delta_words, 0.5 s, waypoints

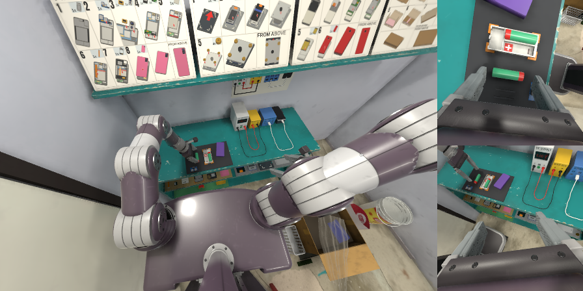R 278 606 268, -43 73 53, 76 -3 65, 94. L -157 866 451, 39 92 8, 21 0 -98, 86. Base. Camera 932, 0 85 52, 100 0 0

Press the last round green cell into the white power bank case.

R near 1 tipaway 0 L left 22 down 5 near 2 tipaway 0 B500499500
